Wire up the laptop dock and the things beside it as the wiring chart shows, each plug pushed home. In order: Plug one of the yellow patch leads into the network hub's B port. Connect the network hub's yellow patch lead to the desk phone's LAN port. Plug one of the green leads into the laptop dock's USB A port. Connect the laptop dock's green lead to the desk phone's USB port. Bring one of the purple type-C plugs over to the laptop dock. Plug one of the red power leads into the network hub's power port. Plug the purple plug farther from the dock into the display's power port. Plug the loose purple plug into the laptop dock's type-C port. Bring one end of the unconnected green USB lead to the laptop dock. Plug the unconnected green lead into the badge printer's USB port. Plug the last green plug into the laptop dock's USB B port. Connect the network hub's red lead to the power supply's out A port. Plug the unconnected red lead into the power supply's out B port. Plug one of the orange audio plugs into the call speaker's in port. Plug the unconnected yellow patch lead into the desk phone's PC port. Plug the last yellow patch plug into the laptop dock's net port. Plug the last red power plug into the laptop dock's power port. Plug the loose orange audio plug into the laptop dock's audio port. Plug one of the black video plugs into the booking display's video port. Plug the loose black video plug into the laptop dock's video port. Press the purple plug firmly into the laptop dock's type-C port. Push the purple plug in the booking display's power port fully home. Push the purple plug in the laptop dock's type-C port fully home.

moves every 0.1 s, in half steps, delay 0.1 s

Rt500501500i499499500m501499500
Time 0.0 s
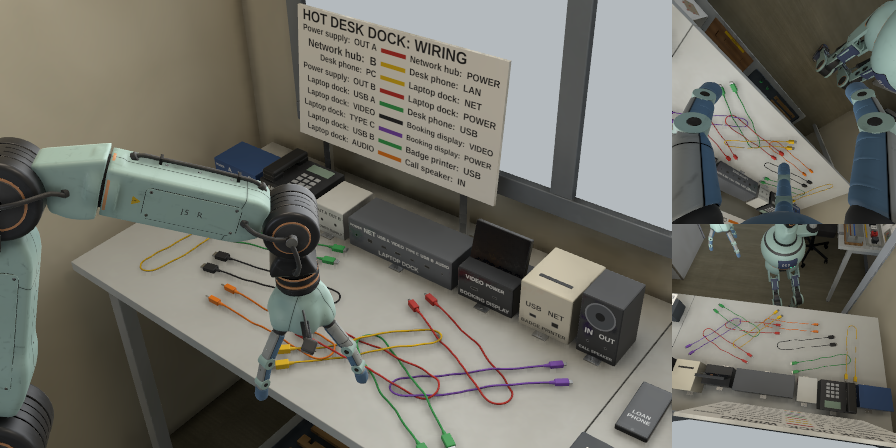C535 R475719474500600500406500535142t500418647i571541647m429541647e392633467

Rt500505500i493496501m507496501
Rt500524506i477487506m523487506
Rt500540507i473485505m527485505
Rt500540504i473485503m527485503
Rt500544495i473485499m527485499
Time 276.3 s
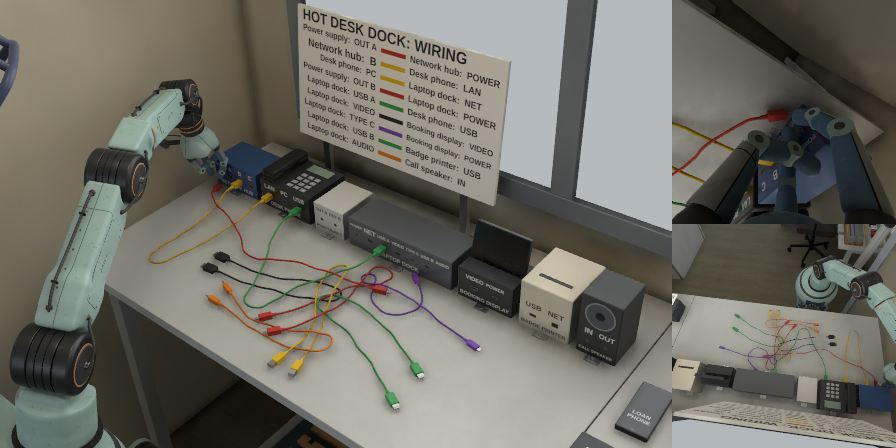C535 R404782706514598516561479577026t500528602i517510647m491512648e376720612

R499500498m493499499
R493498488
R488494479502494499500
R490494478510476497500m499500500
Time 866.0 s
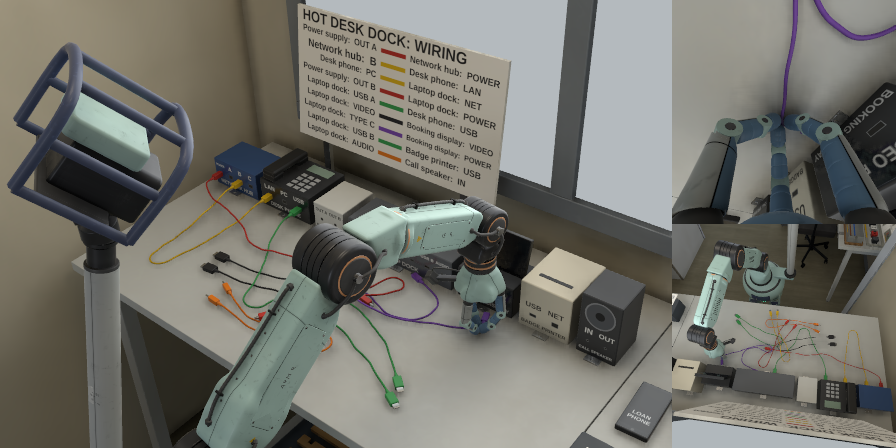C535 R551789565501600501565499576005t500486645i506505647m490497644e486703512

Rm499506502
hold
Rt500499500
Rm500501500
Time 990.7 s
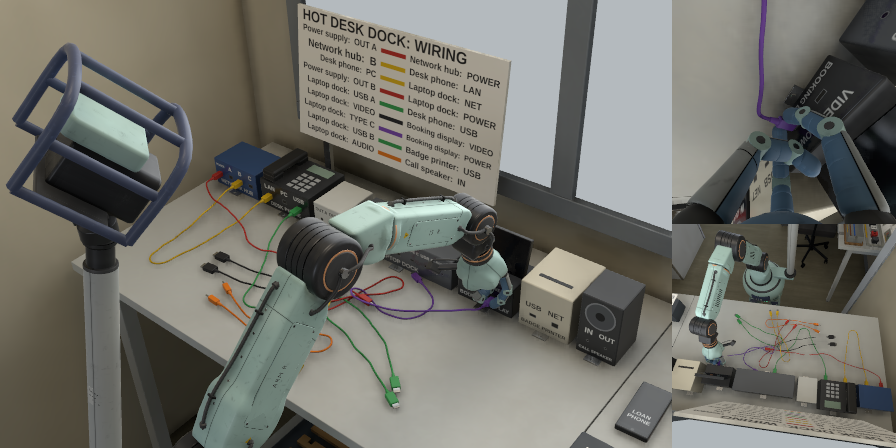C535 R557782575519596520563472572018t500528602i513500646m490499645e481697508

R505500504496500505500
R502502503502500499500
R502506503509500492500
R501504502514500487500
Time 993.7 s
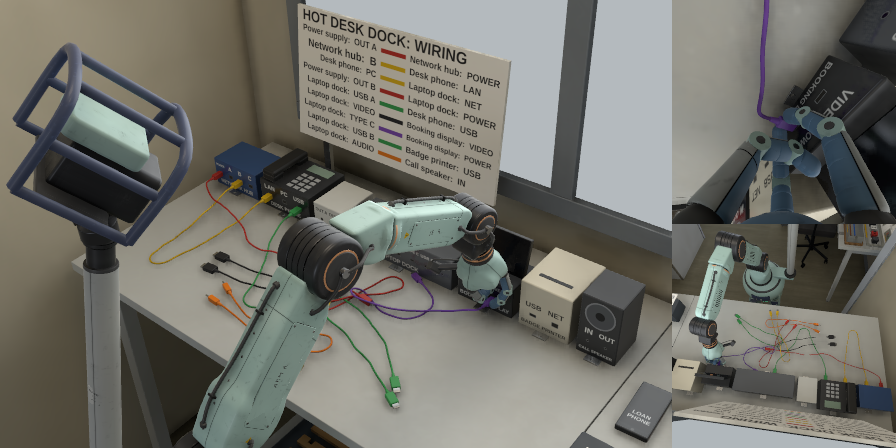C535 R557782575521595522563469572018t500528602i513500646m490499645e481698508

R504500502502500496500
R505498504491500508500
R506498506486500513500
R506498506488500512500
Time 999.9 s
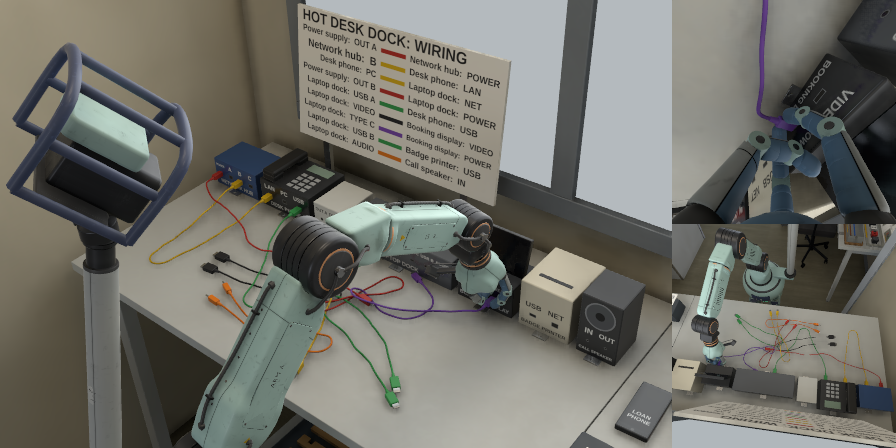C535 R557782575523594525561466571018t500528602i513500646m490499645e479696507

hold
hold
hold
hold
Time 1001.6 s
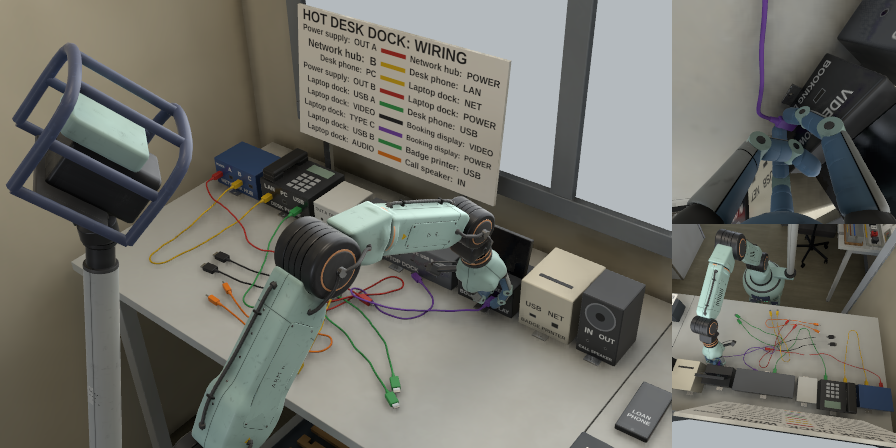C535 R557782575521595522562469572018t500528602i513499646m490499645e480697508

R505500504499500503500
R504504502509500492500
R503506501515500486500
R501504502515500486500
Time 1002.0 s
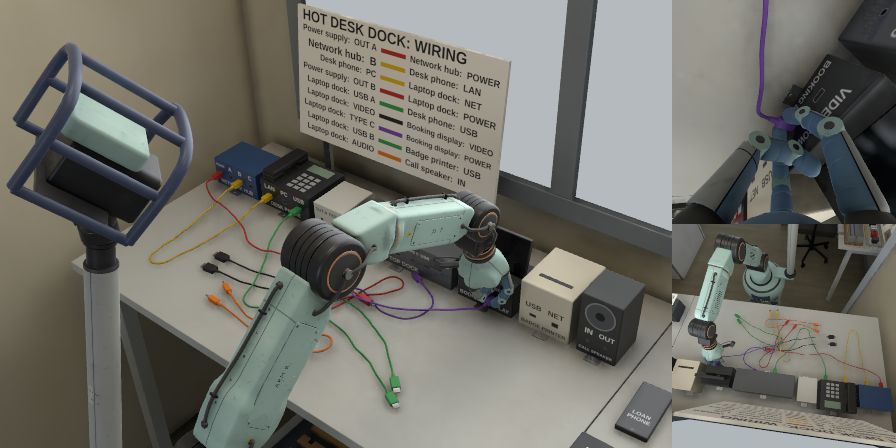C535 R557782575520596521563472572018t500528602i513499646m490499645e481698509

R504502502506500494500
R505500504498500504500
R505500504492500507500
R505500504493500504500
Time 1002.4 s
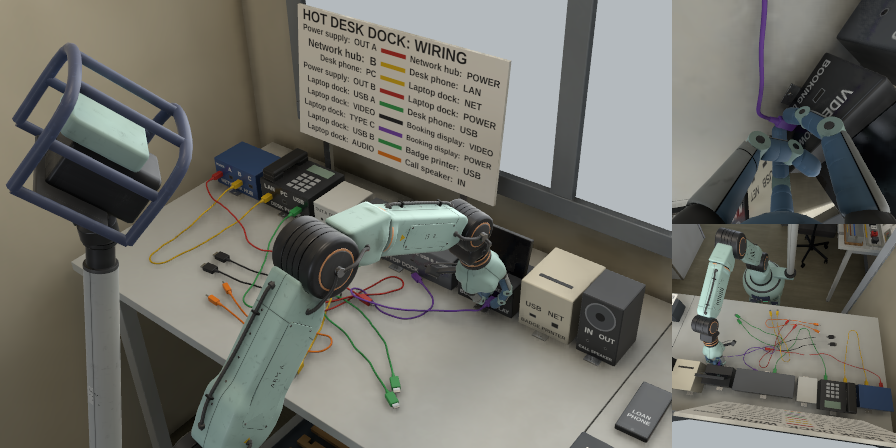C535 R557782575523594525562466571018t500528602i513499646m490499645e480696507

R505500504497500502500
hold
hold
hold
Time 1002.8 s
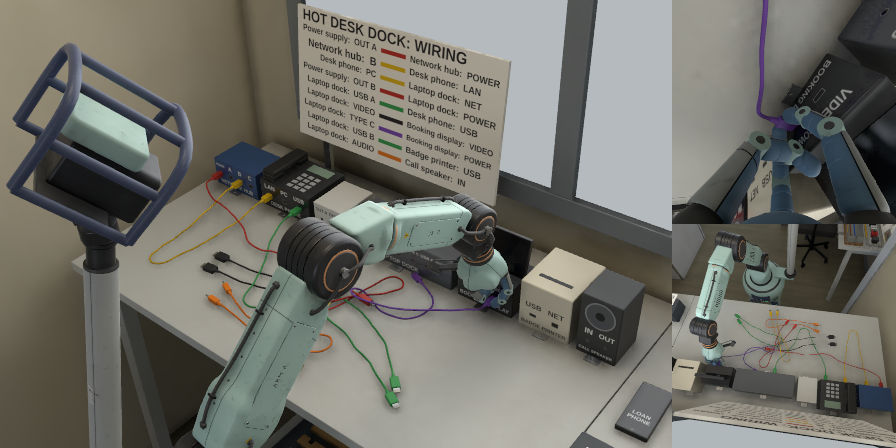C535 R557782575521595522562470572018t500528602i513499646m490499645e481698508

hold
R505500504497500502500
R505498504494500506500
R505500504492500507500
R505500504494500506500
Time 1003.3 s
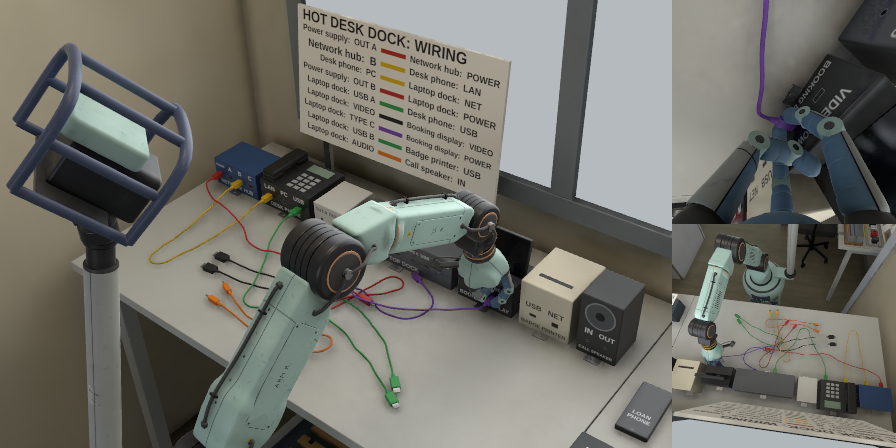C535 R558782575518597519563474573018t500528602i513499646m490499645e482699509

R505502504503500498500
R502504503512500488500
R501504502515500486500
R503504501514500487500
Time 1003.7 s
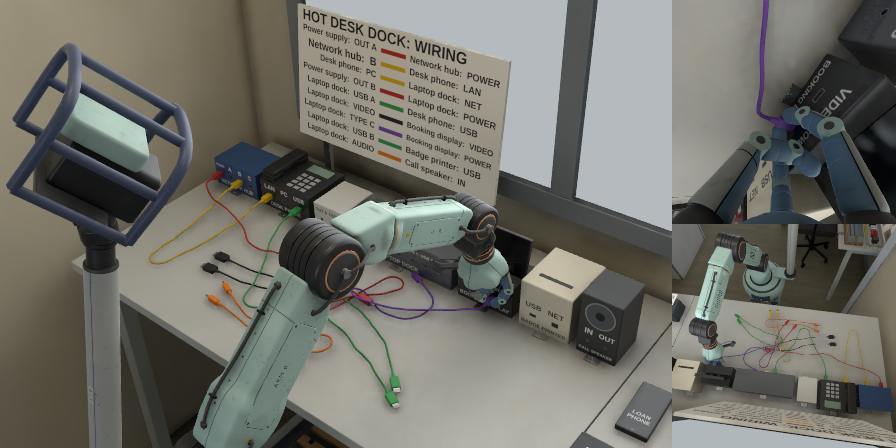C535 R557782575521595522562469572018t500528602i513500646m490499645e481698509

R504502502502500496500
R506498506491502508500
R506498506486502513500
R506498506488500512500
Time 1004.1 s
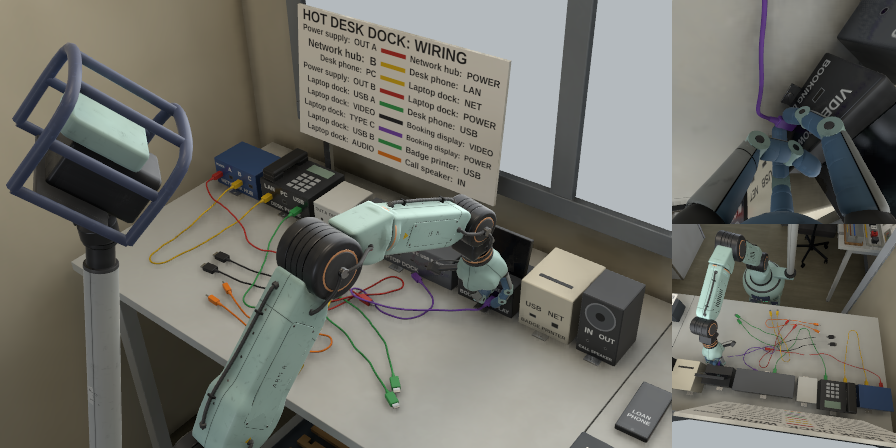C535 R558782575520596521563471572018t500528602i513499646m490499645e481697508

R505500504498500501500
R502502503509500492500
R501504502515500486500
R502504503515500486500
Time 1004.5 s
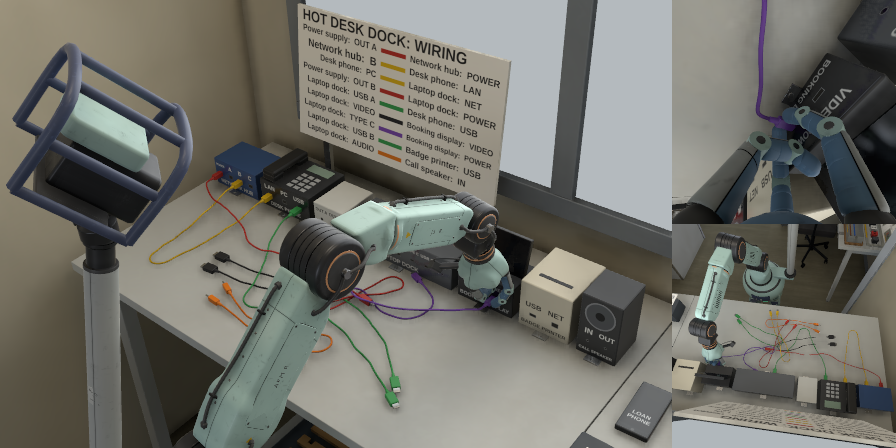C535 R558782575521595522562470572018t500528602i513499646m490499645e482698509

R502502503506500494500
R505500504496500505500
R506500506492500507500
R505500504493500504500
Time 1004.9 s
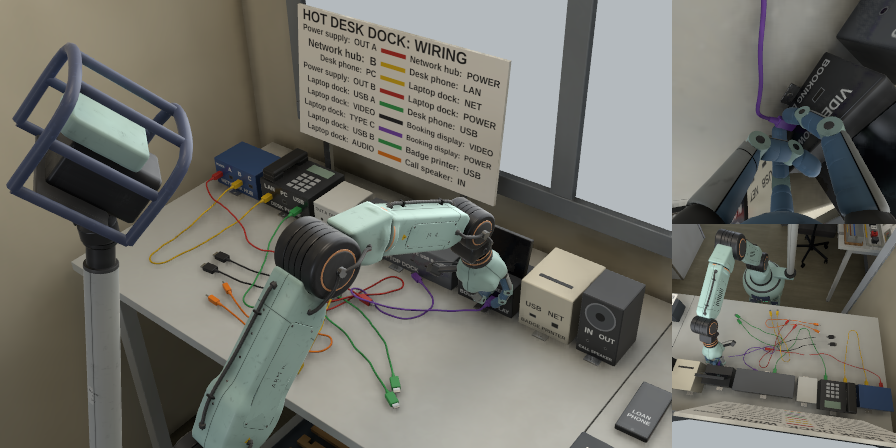C535 R558782575522594524562467571018t500528602i513499646m490499645e480696507

R503500505
hold
hold
hold
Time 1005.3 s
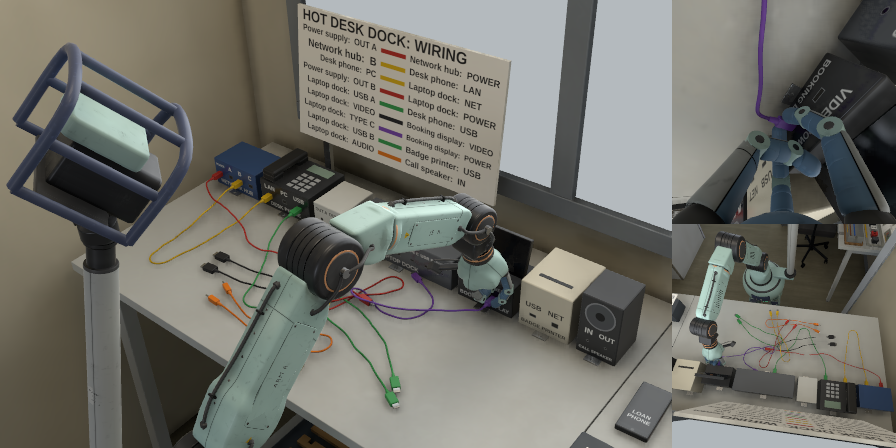C535 R558782575521595522562470572018t500528602i513499646m490499645e481698508

hold
R501500502
R500500500
R499500498
R498500497
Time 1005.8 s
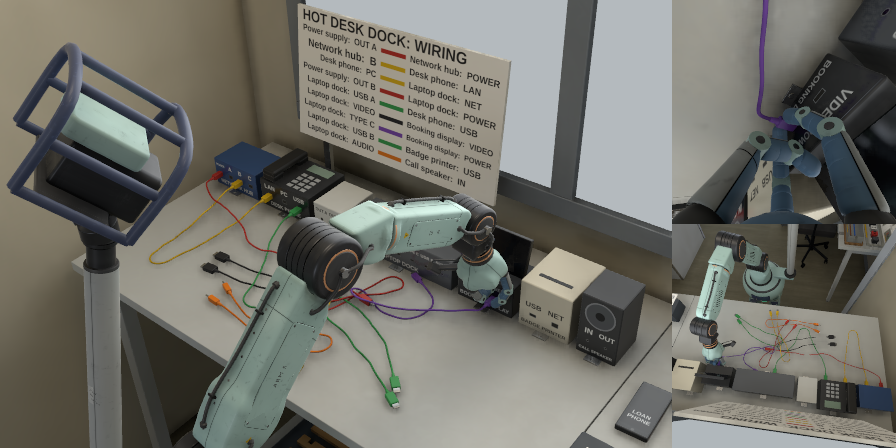C535 R557782575521595522562470572018t500528602i513500646m490500646e481697508

R498500497
R498498497
R498498497
hold
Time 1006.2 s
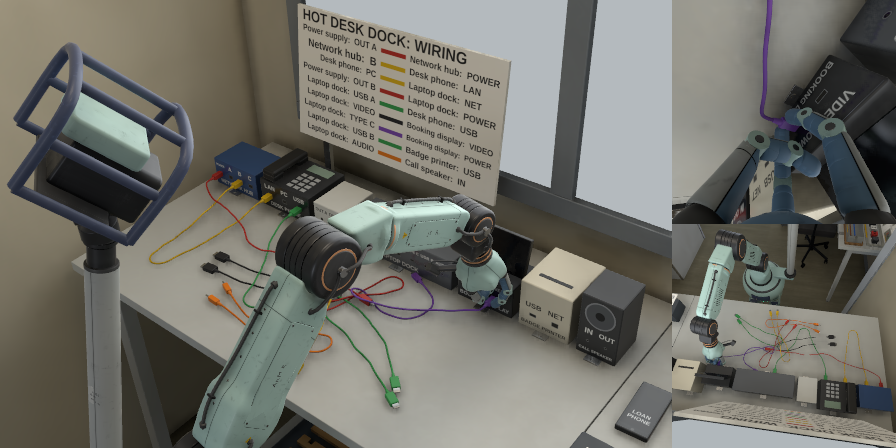C535 R557782574521595522562470572019t500528602i513503647m490503646e480697507

R499500498
hold
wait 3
R498498497
hold
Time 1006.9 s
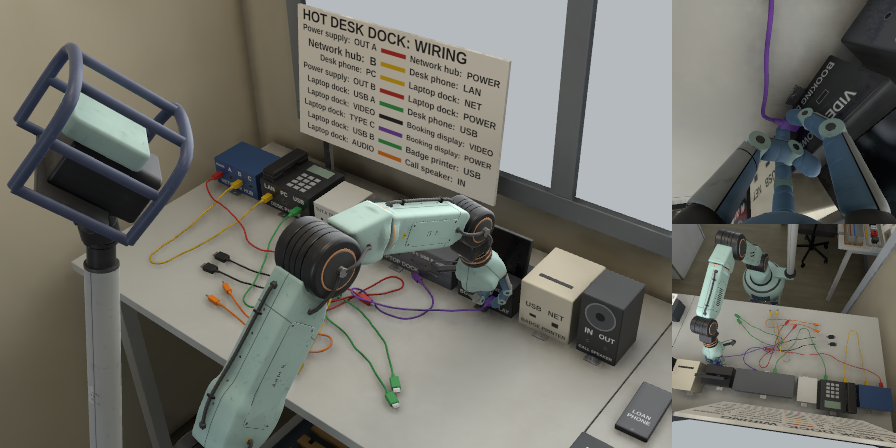C535 R557782574521595522562470572019t500528602i513504648m490504647e480696507

hold
R499500498
hold
hold
hold
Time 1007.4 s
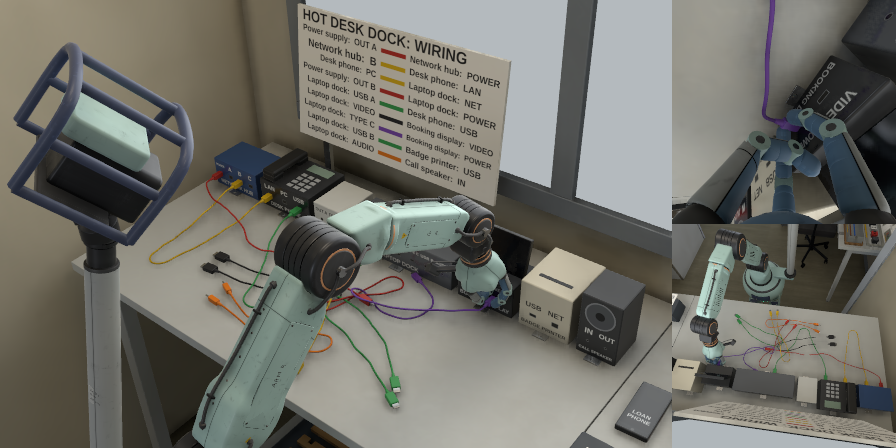C535 R557782574521595522562470572019t500528602i513505648m490505647e480696507

Ri504502500m493504500
Ri507504500m489507499
Ri509505500m489506499
Ri506504500m492504500
Ri500501500m500500501
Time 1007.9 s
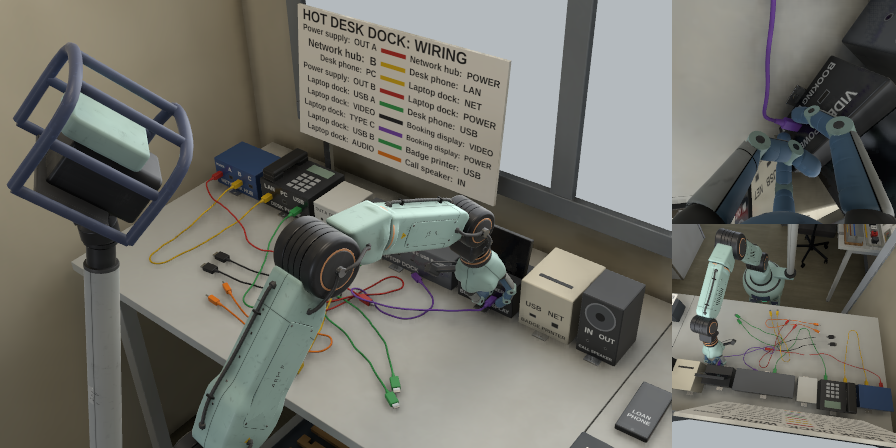C535 R556782574521595522562470572032t500528602i520509648m481511646e480696507

Ri496500500m503499501
Ri496500499m504498500
Ri497500499m503499500
hold
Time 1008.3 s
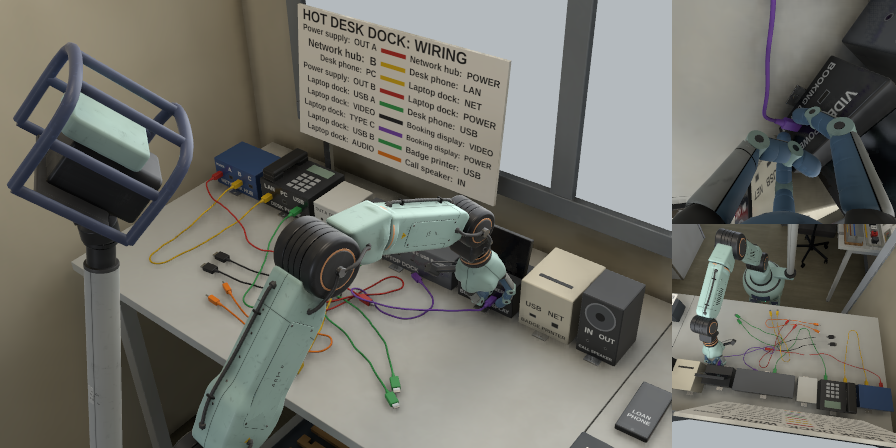C535 R556782574521595522562470572029t500528602i517509647m483510647e480696507

hold
hold
hold
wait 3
R495486496
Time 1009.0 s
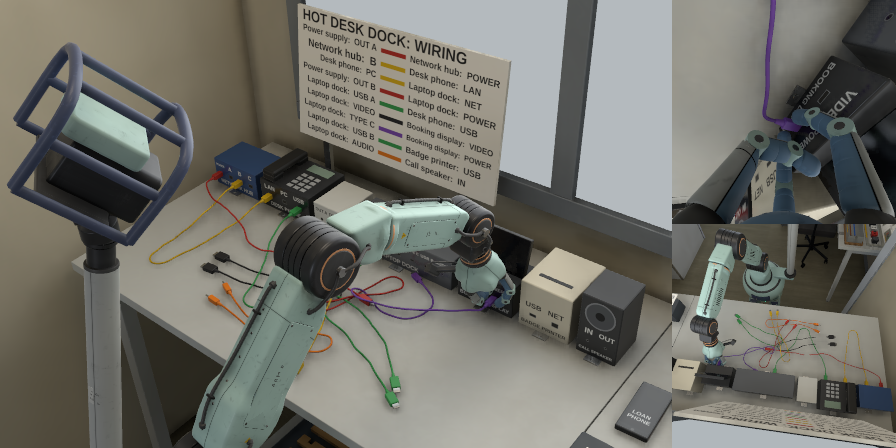C535 R556782574521595522562470572028t500528602i517509647m483510647e480696507

R487470494
R462458499
R438454513501500502500
R425470539503500501500
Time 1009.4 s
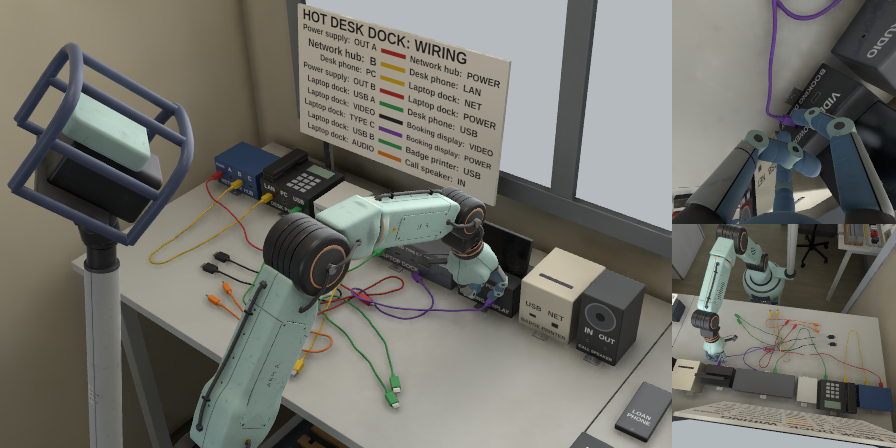C535 R551775574521595522562469572028t500528602i517509647m483510647e476693505

R424492560503500498500
R428510572506498499500
R435524575508498498500
R456540563
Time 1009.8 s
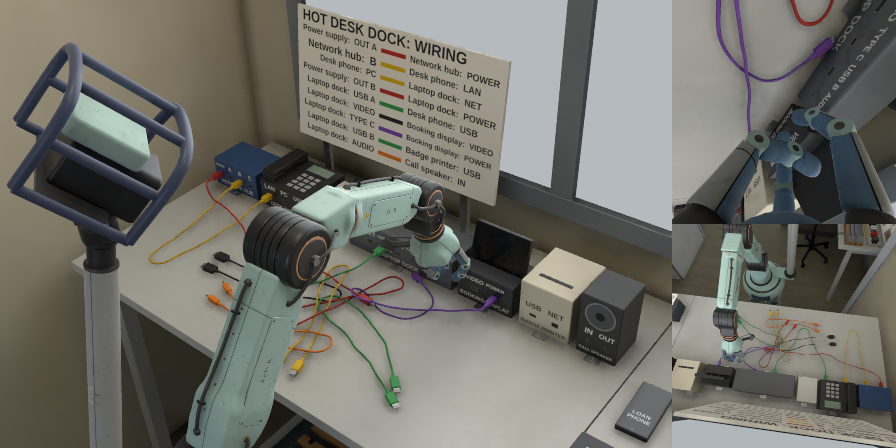C535 R535774587522594525561466571028t500528602i517509647m483510647e469690505

R474552550
R490544531503500501500
R499528514
R501514502
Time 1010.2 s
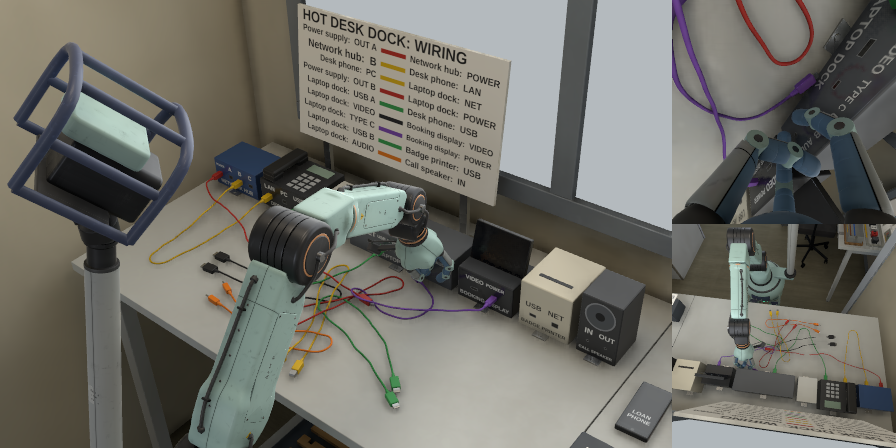C535 R530783596523594527561465571028t500528602i517509647m483510647e470694512

hold
R500500500
hold
Ri492496500m508495500
hold
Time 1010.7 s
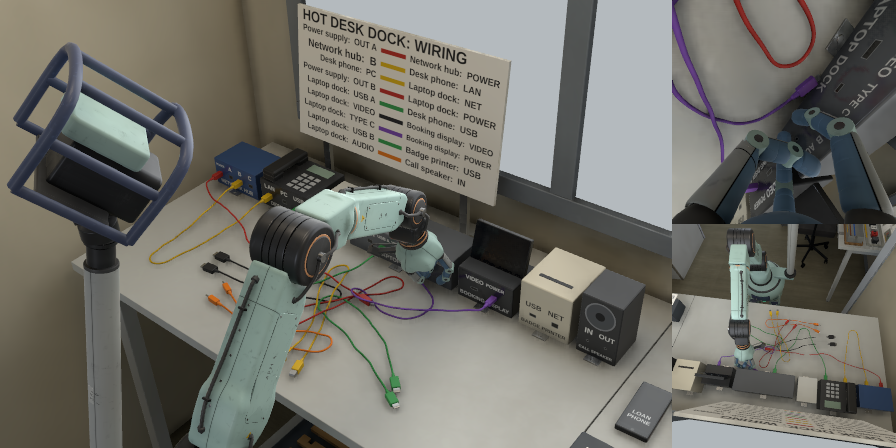C535 R530785596523593527561464570028t500528602i517509647m483510647e470694513

Ri493496500
hold
hold
hold
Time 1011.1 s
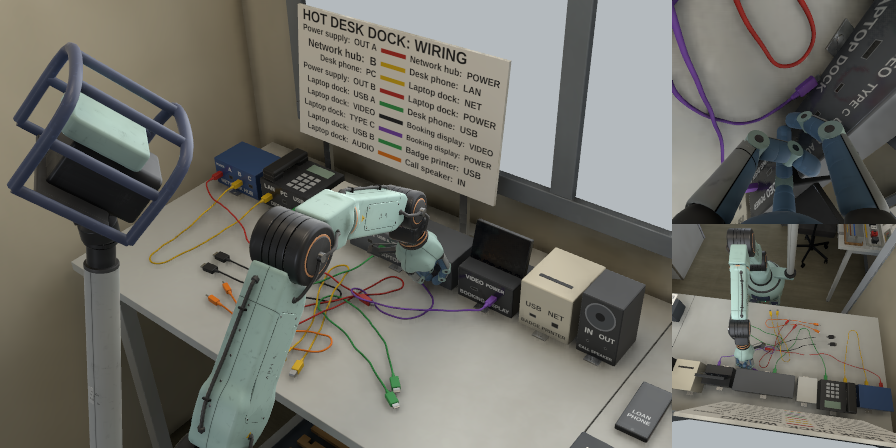C535 R530785596523593527561464570017t500528602i509505647m491505647e470694513

hold
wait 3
R500502500
R500506500
R500510500
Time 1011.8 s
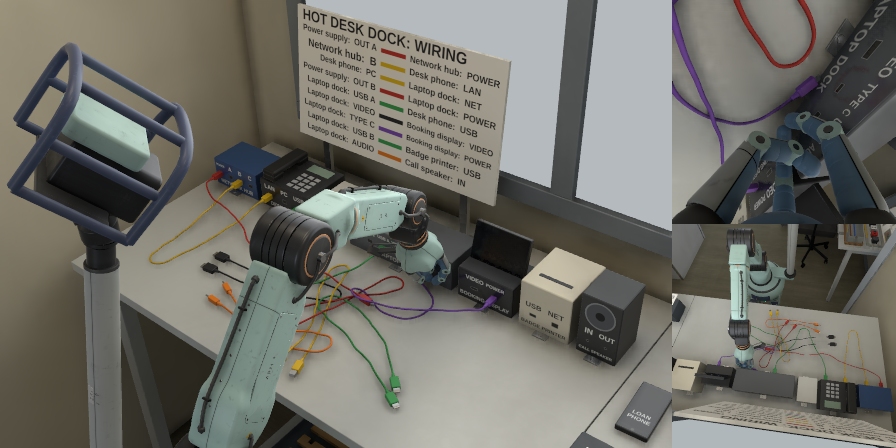C535 R530785596523593527561464570016t500528602i508505647m491505647e470694513

R500510500
R500510500
R500512500
R500512500
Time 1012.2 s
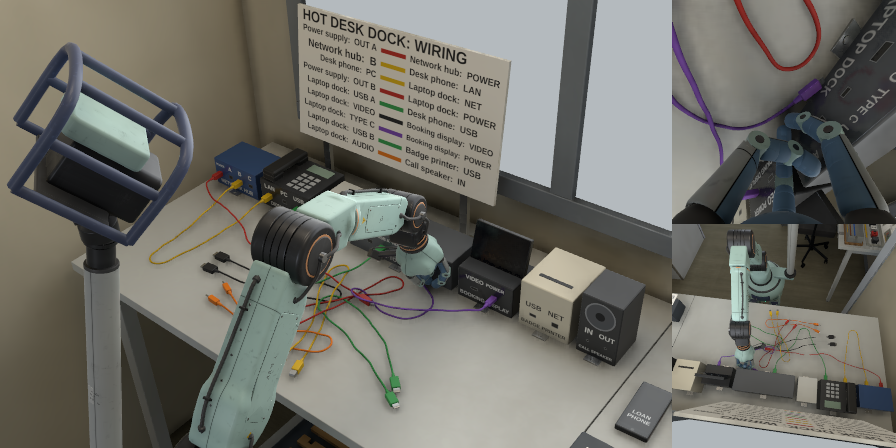C535 R530787596523593527561464571016t500528602i508505647m491505647e471695513

R502510499
R502510499
R500510500
R500508500
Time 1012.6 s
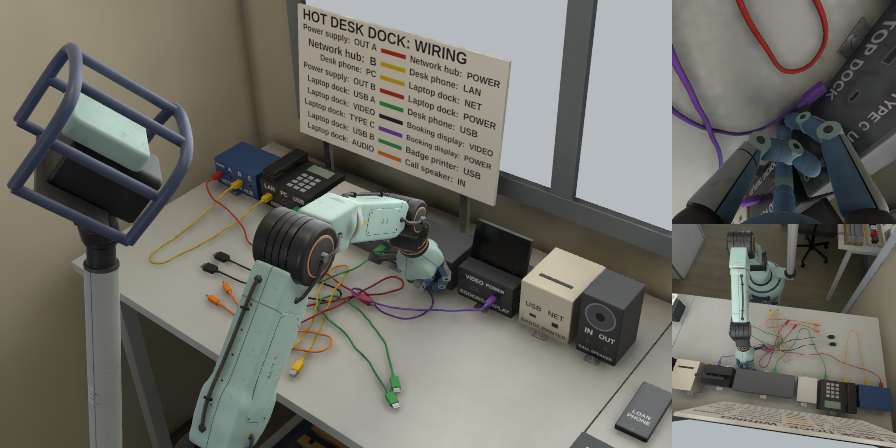C535 R530789596523593527561464570016t500528602i508505647m491505647e471696514

R500500500
hold
Ri501499499
hold
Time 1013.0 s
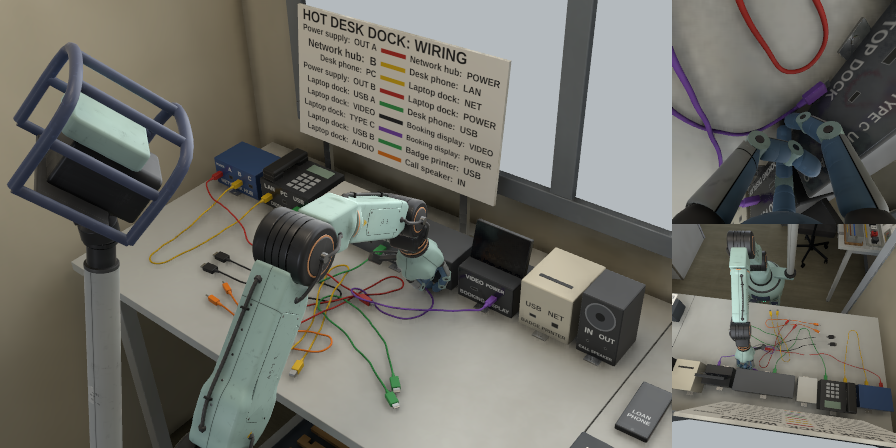C535 R530789596523593527561464570016t500528602i508505647m491505647e471696514

hold
Ri500501500
hold
R501500502499498498500
R496500498i500500501
